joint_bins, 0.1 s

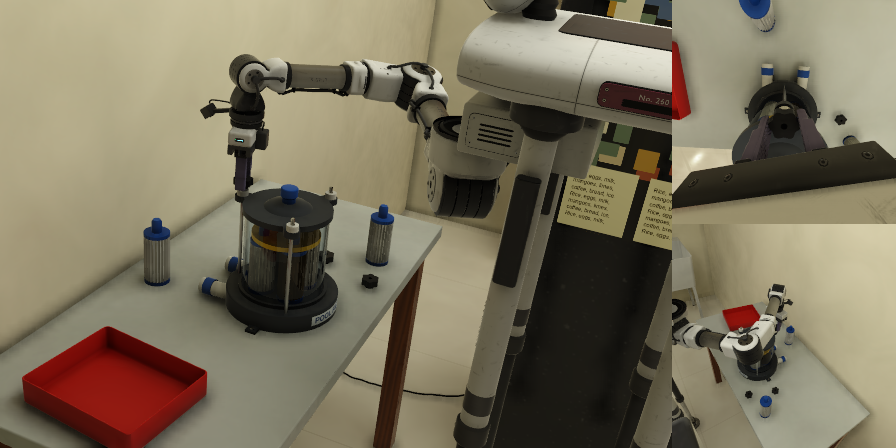R joints 63 101 -83 109 -78 92 30, 702 -58 259, 1 1 -100, 30 -96 0, 37. Torso joints 664. Base. Camera -6 1224 880, 32 -84 -43, -91 -40 9

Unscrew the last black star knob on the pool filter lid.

128 125 130 128 126 130 84 1 128 128 128 128
